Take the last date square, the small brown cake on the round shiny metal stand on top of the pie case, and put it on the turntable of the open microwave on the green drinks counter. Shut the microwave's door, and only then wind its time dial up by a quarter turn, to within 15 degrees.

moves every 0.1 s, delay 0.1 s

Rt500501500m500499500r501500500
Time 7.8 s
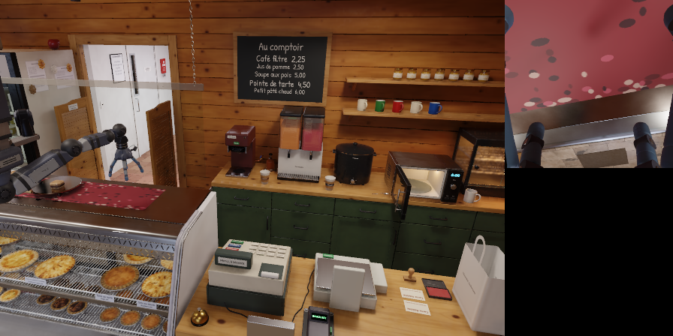C521 R318680692501600502534502406150t500414647i586500647m500586647r414500647e278626637

Rt500503500m500495501r505500501
Rt500505501m500493501r519500505
Rt500506501m500493501r519500505
Rt500506501m500493501r519500504
Rt500506501m500493501r519500502
Rt500506500m500493500r519500501
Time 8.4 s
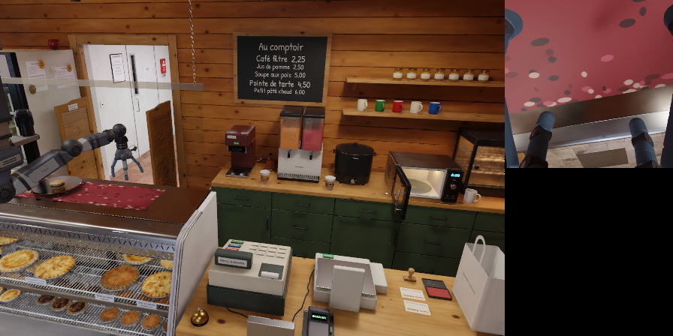C521 R318680692501600502534502406138t500422648i586500647m500576648r435500652e278626637

Rt500506500m500494500r519500500
Rt500507500m500494500r519500499
Rt500508500m500494500r519500498
Rt500508500m500494500r519500497
Rt500508499m500494499r518500496
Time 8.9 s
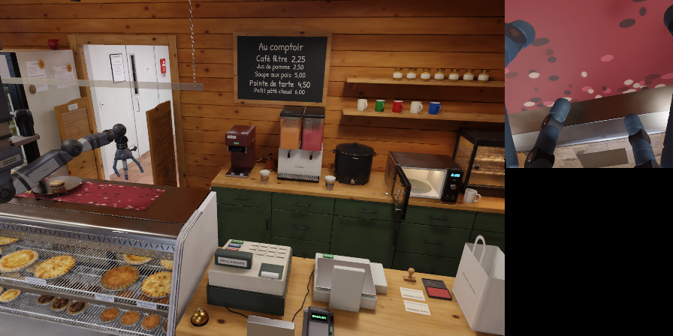C521 R318680692501600502534502406118t500433648i586500647m500567648r463500651e278626637

Rt500507499m500495499r518500495
Rt500505499m500495499r517500494
Rm500497499r517500492 B498503502
Rm500498499r516500491 B492510508
Rr516500491 B484520517
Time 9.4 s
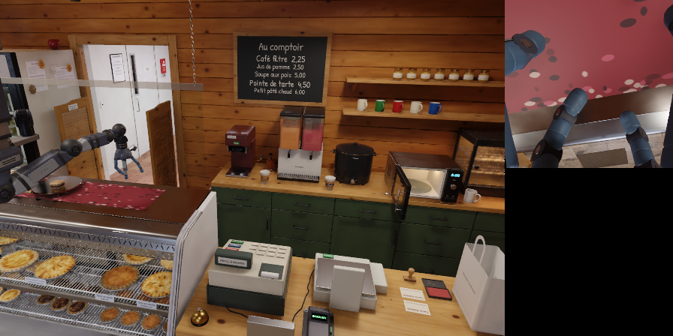C521 R317680692501600502535502406102t500441647i586500647m500559647r489500643e278626637

Rr515500490 B477531525
Rr514500489 B470539532
Rr513500488 B465545537
Rr512500488 B462548540
Rr511500487 B460550541
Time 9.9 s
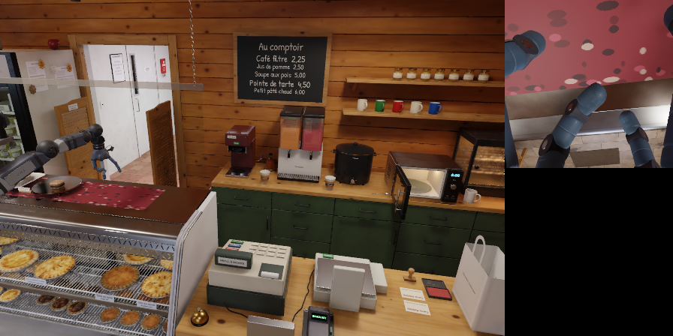C521 R287680690501600502543501410101t500441647i586500647m500559647r509500629e253626632

Rr509500488 B460550541
Rr506500490 B462548540
Rr504500492 B466543536
Rr502500493 B471536530
Rr501500494 B478528523
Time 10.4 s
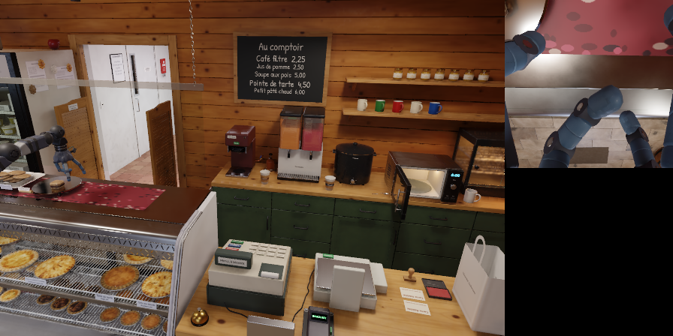C521 R236680680500600502557501418101t500441647i586500647m500559647r521500612e215626619

Rr500500494 B486519516
Rr500500494 B494509508
Rr500500494
Rr500500494
Rr499500494
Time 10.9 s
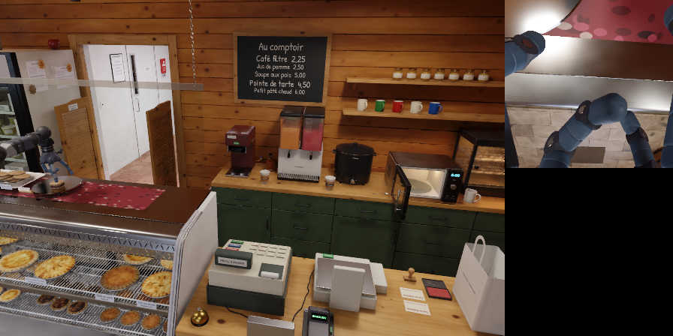C521 R225680677500600502560501420101t500441647i586500647m500559647r522500603e202626613

Rr499500494
Rr499500495
Rr499500496
hold
Rr500500499
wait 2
R500501506502499499500
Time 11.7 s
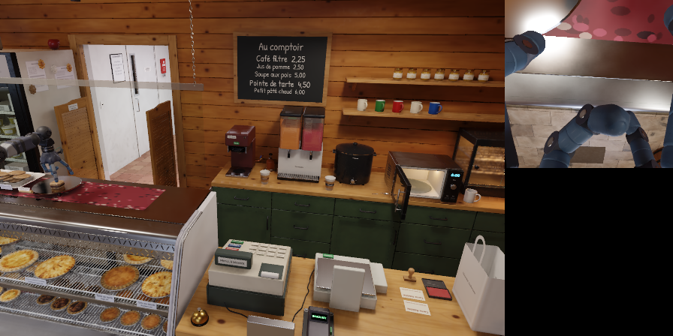C521 R225680677500600502560502420101t500441647i586500647m500559647r520500594e202626613

R501501512504497498500
R501502517506496498500
R502502520508495497500e499520506
R501503522509494496500e499523506
R501503523510494496500e499529505
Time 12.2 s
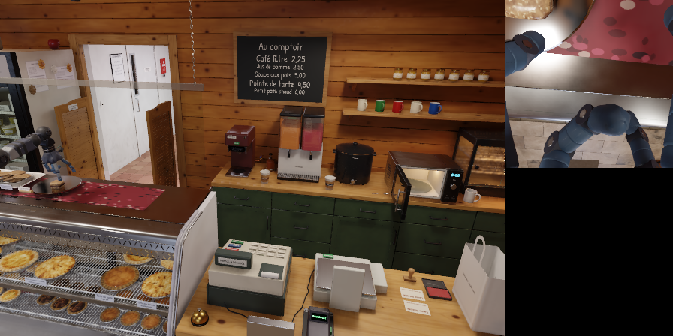C521 R225680684503599511565506424101t500441647i586500647m500559647r521500594e202633615

R500504523511493496500
R499504523512492495500
R498505522512492494500
R498504520512492493500
R497504518513492493500
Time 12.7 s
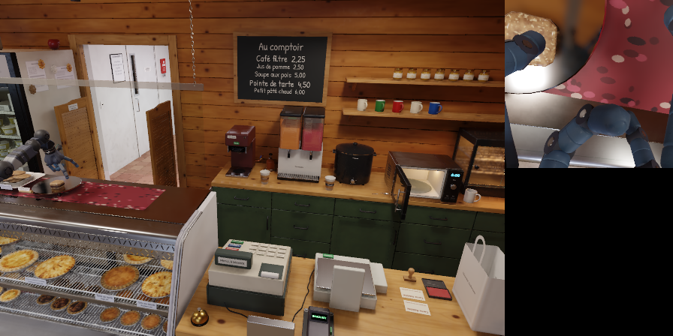C521 R225682696510595531575513436101t500441647i586500647m500559647r521500594e201649618

R495505516514491492500
R493506513514491492500
R492505510514492492500
R491505506514492492500
R491505502514492491500
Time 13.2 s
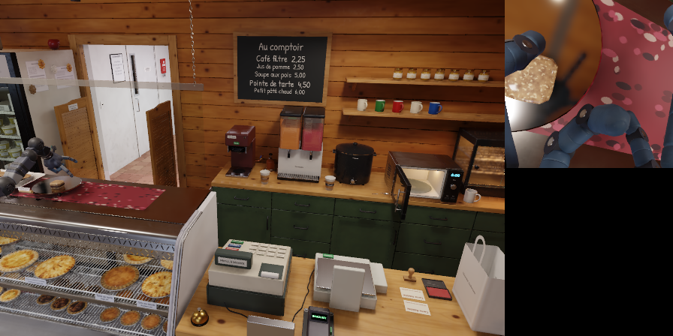C521 R223684705516582555586515452101t500441647i586500647m500559647r521500594e199670617

R489505498513493491500
R488505495513493491500
R487505491513493492500
R487505488512494492500
R487504485511495493500
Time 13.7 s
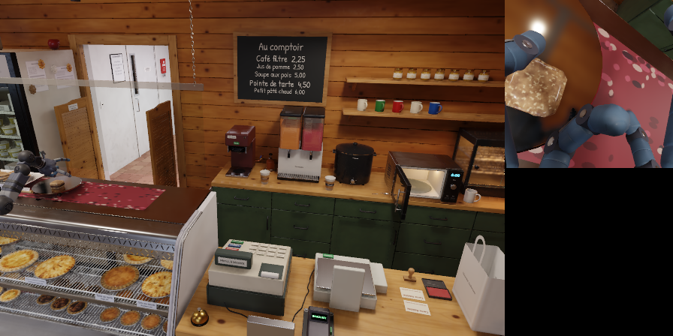C521 R217686704519563575594510467101t500441647i586500647m500559647r521500594e194693609

R489504483511495493500
R488504482510495493500
R489504481509496494500
R489503482508497495500
R491503483506498496500
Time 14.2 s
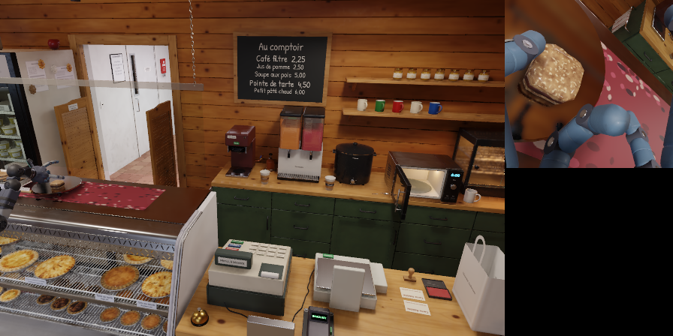C521 R210688695519545587597502477101t500441647i586500647m500559647r521500594e190710598

R494501489504499498500
hold
R499500500
hold
hold
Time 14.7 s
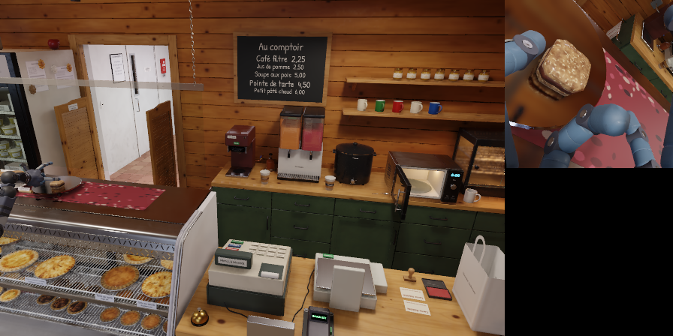C521 R208688690519539590598500479101t500441647i586500647m500559647r521500594e189716592

R500507506499499500500
R501514512498499500500
R501518515497499500500
R500519516497499500500
R499519516497499501500
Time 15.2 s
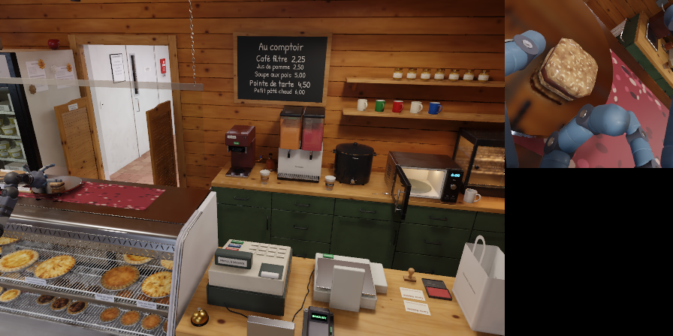C521 R208693694518542589598500481101t500441647i586500647m500559647r521500594e189716593

R500518515497499501500
R501516514497499500500
R500513511498499500500
R500508506
hold
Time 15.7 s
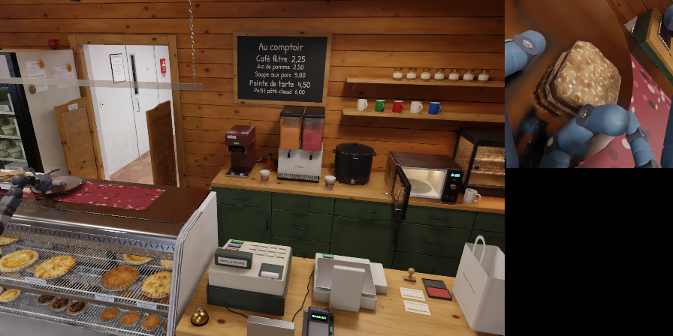C521 R208703702516546587598500483101t500441647i586500647m500559647r521500594e189714595

R500500500
hold
Rt500512500m500490500
Rt500516500m500492501
Rt500515500m500492501
Rt500513500m500493501
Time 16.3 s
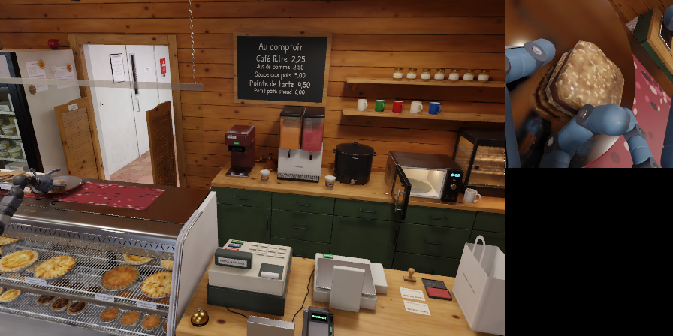C521 R208703702516546587598500483083t500453647i586500647m500552647r521500594e189714594

Rt500509500m500493501
Rm500492500
Rt500504499m500492500
Rm500492500
Rt500501500m500492500
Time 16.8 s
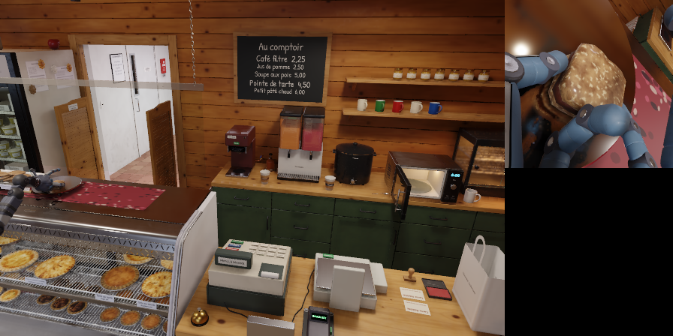C521 R208703702516546587598500483061t500465647i586500647m500542648r521500594e189714594

Rm500492500
Rm500492499
Rt500502499
Rt500503499
Rt500505498
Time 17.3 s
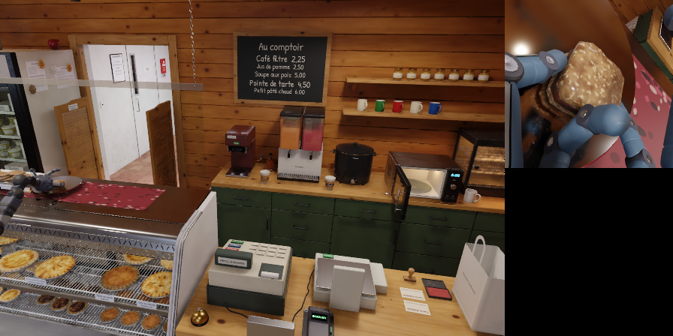C521 R208703702516546587598500483058t500463647i586500647m500537648r521500594e189714594

R500496500t500506497e501495501
R500488500e501487501
R500479500500500500500e501479501
R500473500e501475502
R500472500e501475503
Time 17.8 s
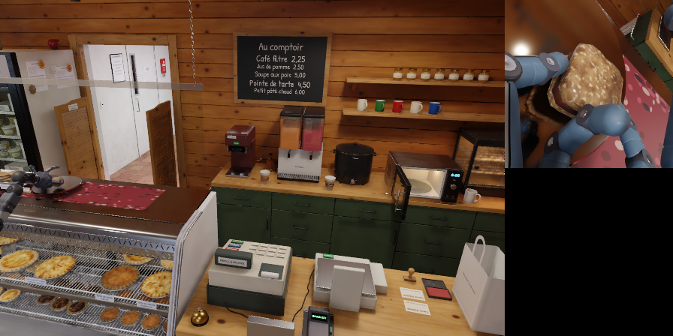C521 R208697702515547587598500483056t500465645i586500647m500538648r521500594e189709595

R500476500e501478502
R500481500e500480500
R500481500e500479500
R499482500e499480499
R499488500e499484498
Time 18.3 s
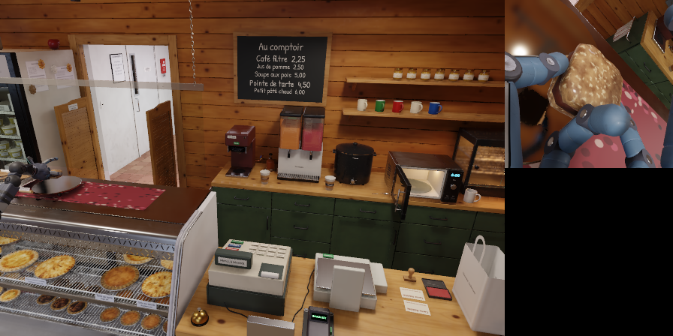C521 R208686702515547587598500483056t500465645i586500647m500538648r521500594e189697595

R500496500
hold
hold
hold
hold
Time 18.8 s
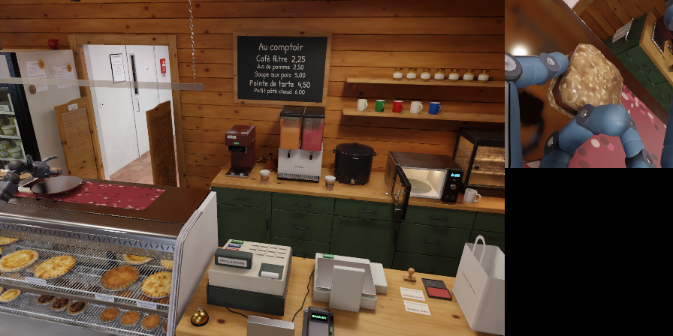C521 R208683702515547587598500483056t500465645i586500647m500538648r521500594e189693595

R498501487502500500500
R496504473504501499500
R495509460506501499500
R493509454507501499500
R494510449508501499500
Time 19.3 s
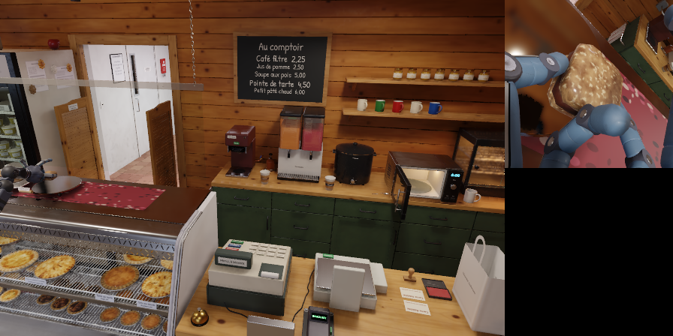C521 R206685690517541590598500482056t500465645i586500647m500538648r521500594e187701586

R492509449508501498500
R494509449508501498500
R494509453508501499500
R496507463506501499500
R497505475504501499500
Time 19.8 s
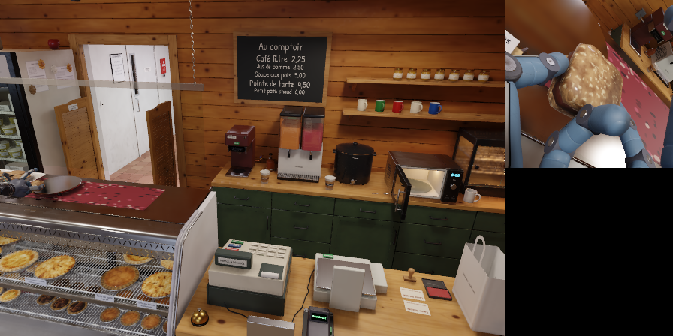C521 R202689664519527594598500480056t500465645i586500647m499538648r521500594e180715557

R499502487
R500501496501500500500
R500499501
hold
hold
B500498500
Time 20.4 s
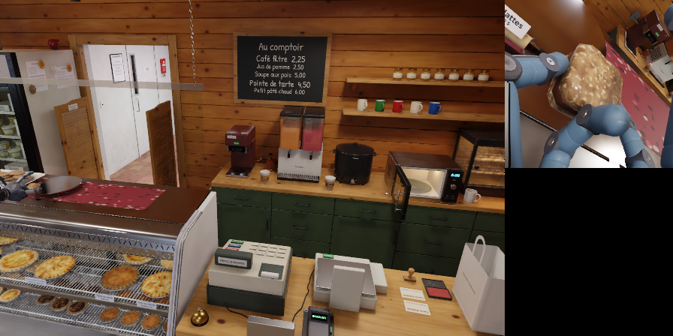C521 R201690659520524595598500480056t500465645i586500647m499538648r521500594e178717548

B500495500
B499491500
B499487500
B498484500
B498480500
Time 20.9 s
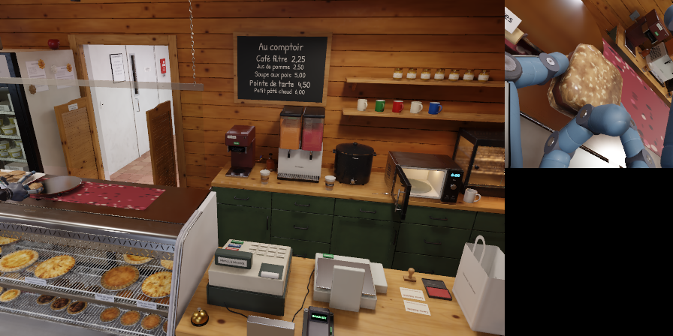C521 R205690659520524595598500479056t500465645i586500647m499538648r521500594e182717548

B498476500
B498473500
B497470500
B497466500
B497463501
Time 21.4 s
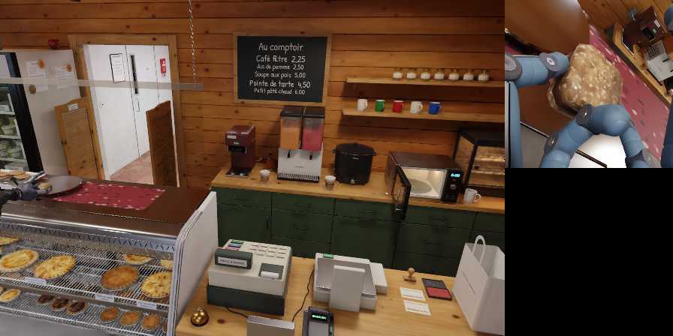C521 R218690659520524595598500480056t500465645i586500647m499538648r521500594e195717548

B496460501
B496457500
B496453500
B496450500
B495448500
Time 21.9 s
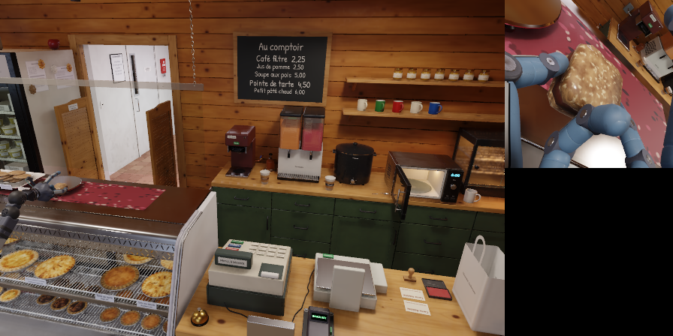C521 R240690659520524595598500480056t500465645i586500647m499538648r521500594e217717548

B495445500
B495443501
B495440501
B494438500
B494436500
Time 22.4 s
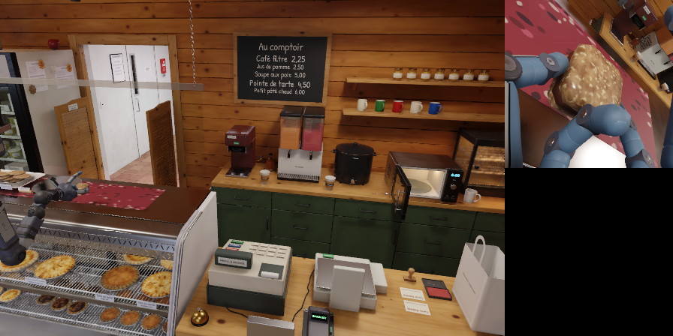C521 R270690659520524595598500480056t500465645i586500647m499538648r521500594e247717549

B494434500
B494432501
B493430501
B493428500
B493427500
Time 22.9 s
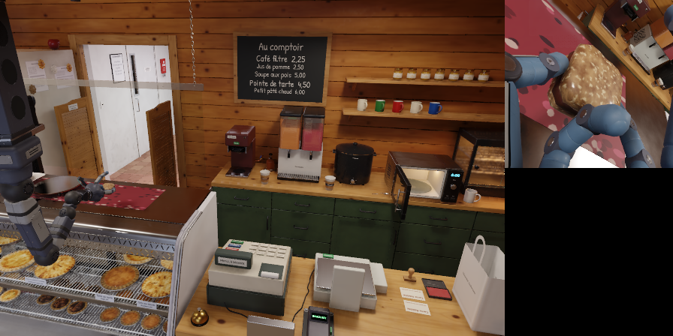C521 R302690660519524595598500480056t500465645i586500647m499538648r521500594e283717549

B494426500
B494426501
B493425501
B493424500
B493423500
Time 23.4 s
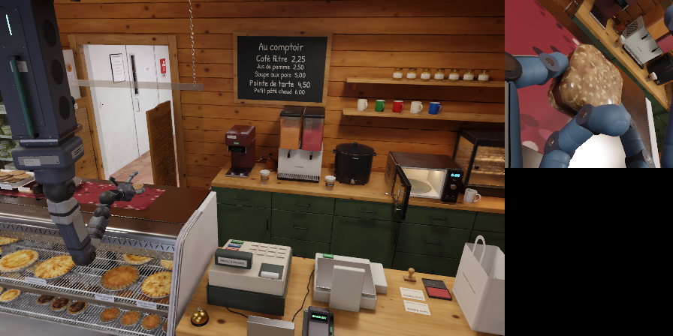C521 R345690660519524595598500480056t500465645i586500647m499538648r521500594e323717549

R500500500 B493422500
B493422501
B493423501
B493423501
B493423500
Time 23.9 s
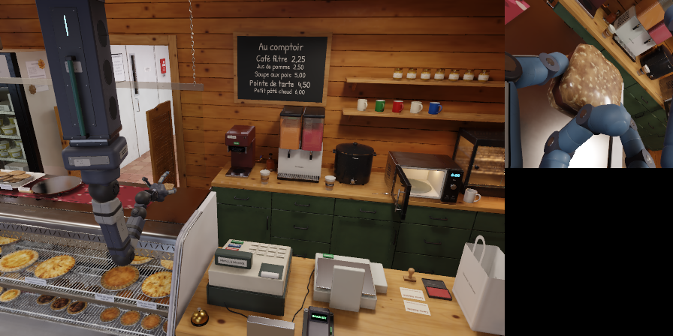C521 R387690660519524595598500480056t500465645i586500647m499538648r521500594e364717549

B493424500
B493425500
B493426501
B494427501
B494428500
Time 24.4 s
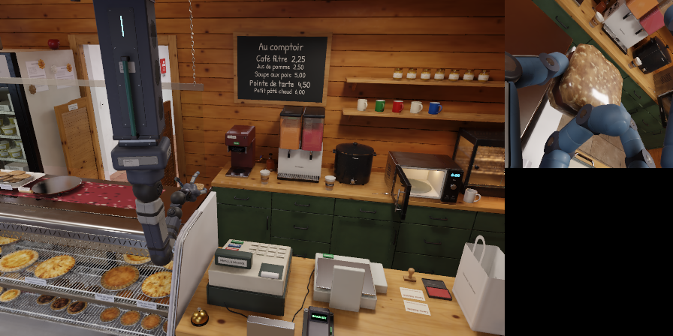C521 R427690661519524595598500480056t500465645i586500647m499538648r521500594e405717550

B493429500
B493431500
B494433501
B495434500
B494436500
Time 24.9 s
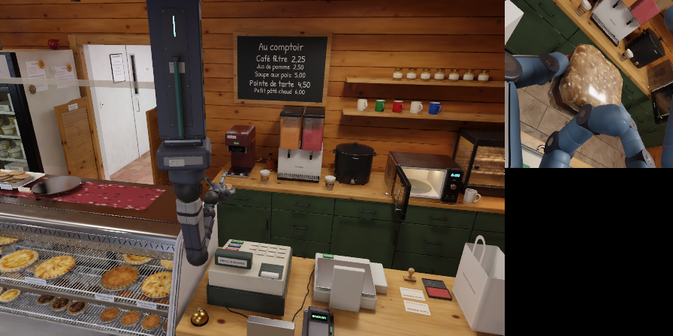C521 R465690661519524595598500481056t500465645i586500647m499538648r521500594e443717550

B494439500
B495442501
B495444501
B495446500
B495449500
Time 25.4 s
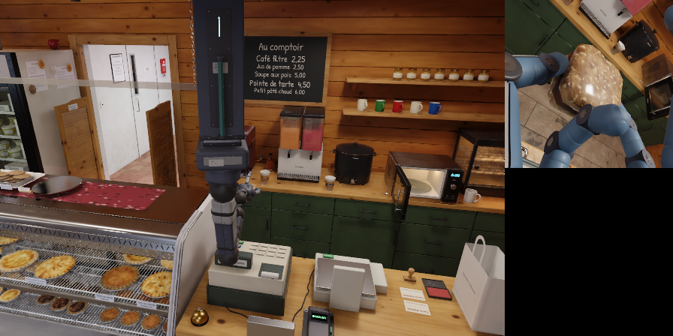C521 R497690662519524595598500481056t500465645i586500647m499538648r521500594e476717551

B496452500
B496455500
B496458500
B497461501
B497465501
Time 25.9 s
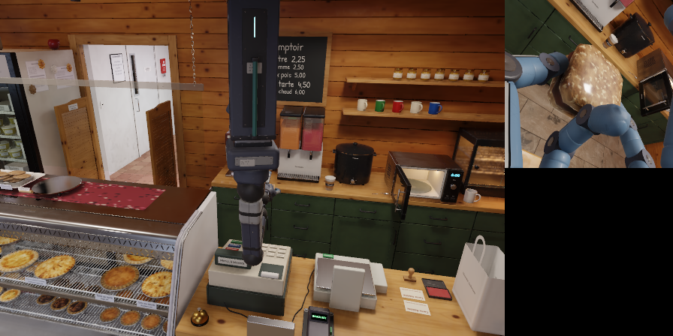C521 R523690662519524595598500481056t500465645i586500647m499538648r521500594e501717551

B497468500
B497471500
B498475500
B498479500
B498482500
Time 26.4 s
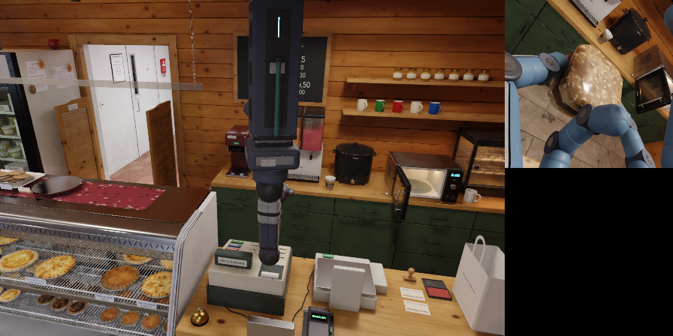C521 R539690662519524595598500481056t500465645i586500647m499538648r521500594e518717551

B499485500
B499489500
B499493500
hold
hold
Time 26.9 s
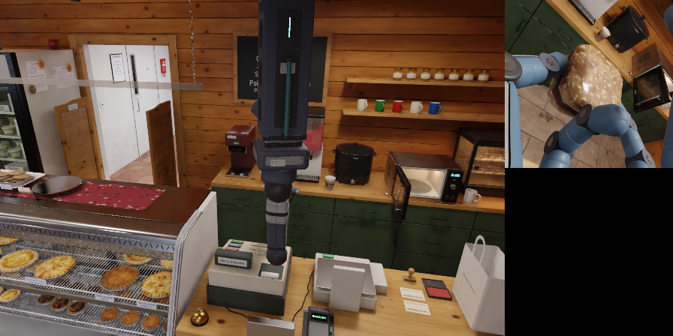C521 R547690662519524595598500481056t500465645i586500647m499538648r521500594e525717551

hold
hold
hold
B501499500
B502496500
B503493500
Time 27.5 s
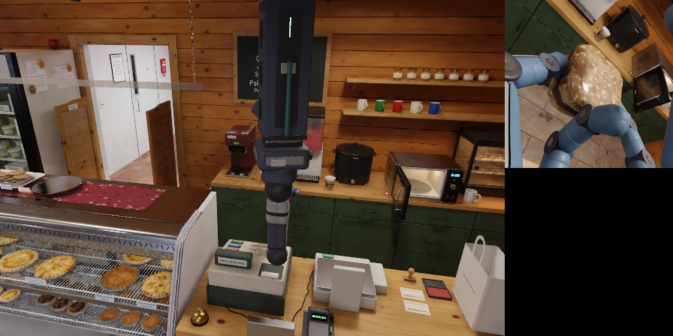C521 R547690663519524595598500481056t500465645i586500647m499538648r521500594e525717551

B505489500
B507486500
B509482500
B511479500
B512476500
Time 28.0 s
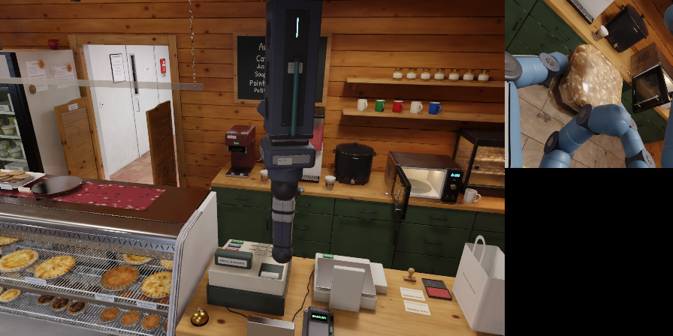C521 R554690667519524595598500481056t500465645i586500647m499538648r521500594e531717555

B514473500
B515469500
B517466501
B519464501
B520461500
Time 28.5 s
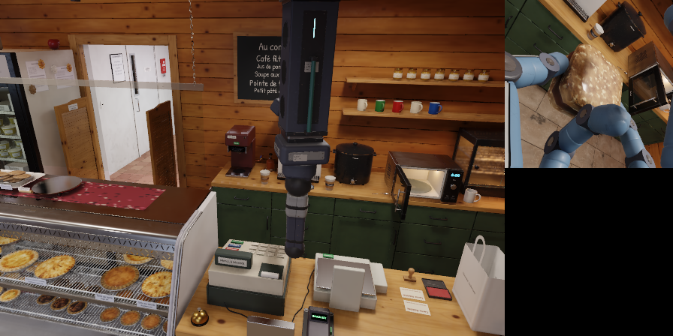C521 R569690676518524595598500481056t500465645i586500647m499538648r521500594e545717564

B521458500
B522455500
B524452500
B526450500
B527448501
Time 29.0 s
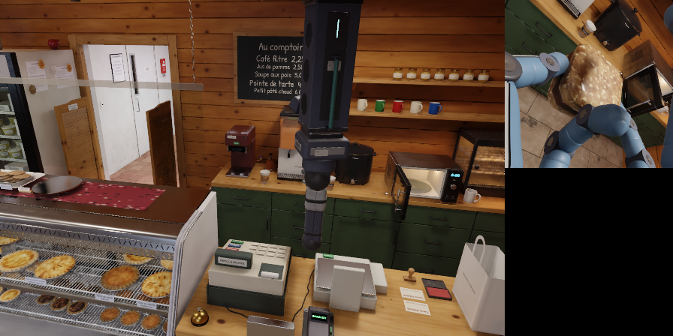C521 R591690691518524595598500481056t500465645i586500647m499538648r521500594e567717578

B527446501
B528443500
B530441500
B531440500
B531438500
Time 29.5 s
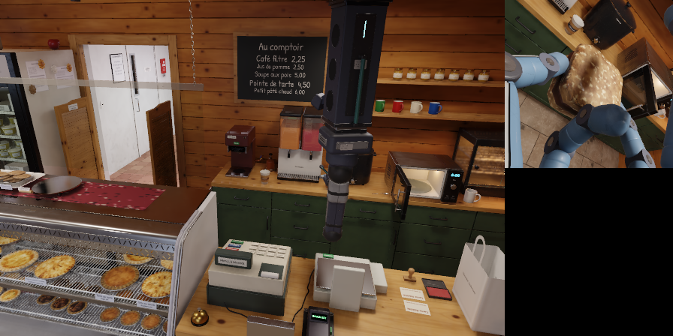C521 R619690709518524595598500481056t500465645i586500647m499538648r521500594e595717596

B532437500
B533435501
B533434501
B533433500
B534433500
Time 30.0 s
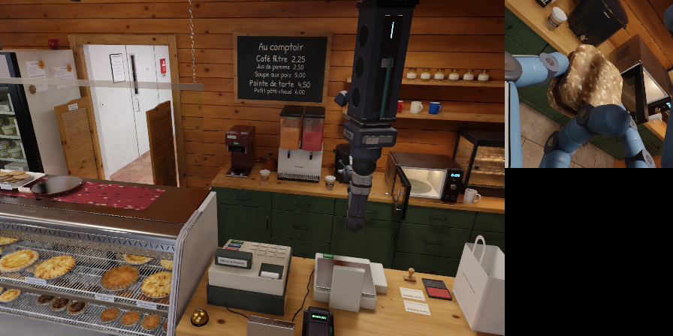C521 R651690730518524595598500481056t500465645i586500647m499538648r521500594e627717617

B535432501
B535431501
B535431500
B535431500
B535431500
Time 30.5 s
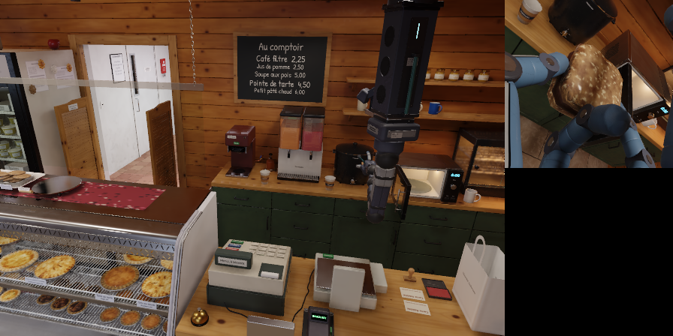C521 R686690753518524595598500481056t500465645i586500647m499538648r521500594e661717640

B535431501
B534431501
B534432500
B534433500
B534434500
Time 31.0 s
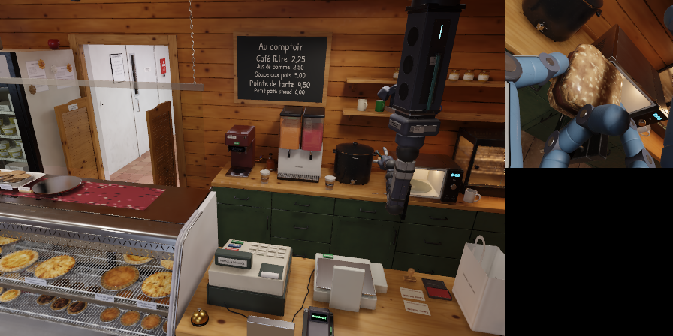C521 R720690776518524595598500482056t500465645i586500647m499538648r521500594e696717662

B533435501
B532436501
B532437500
B531438500
B530440500
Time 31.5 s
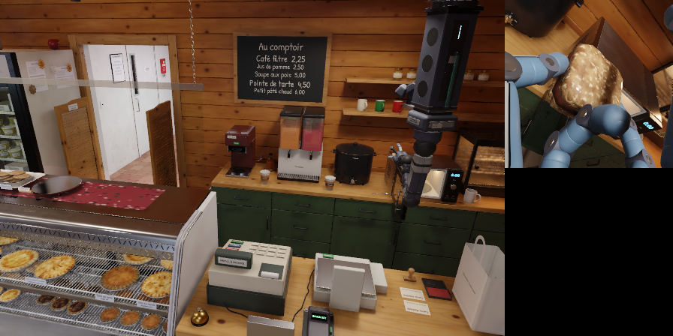C521 R752690797518524595598500482056t500465645i586500647m499538648r521500594e728717684

B529443500
B528445500
B527447501
B526449501
B525451500
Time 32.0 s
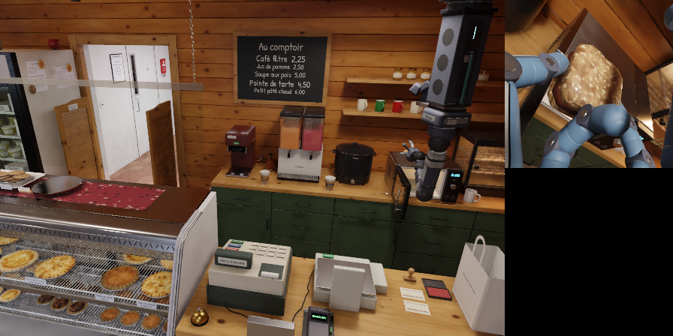C521 R780690816518524595598500482056t500465645i586500647m499538648r521500594e757717703

B523453500
B522456500
B521459500
B519462500
B517465501
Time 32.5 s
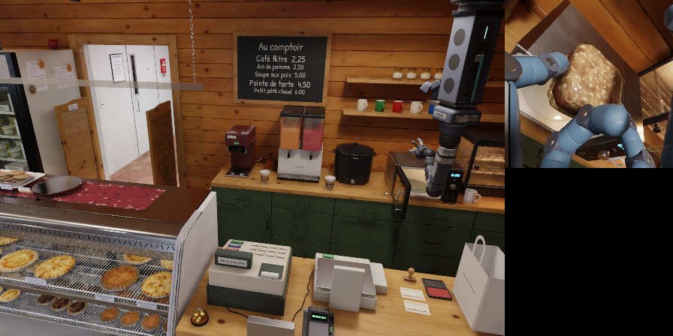C521 R802690830518524595598500482056t500465645i586500647m499538648r521500594e780717718

B516468501
B515471500
B513474500
B511478500
B510481500
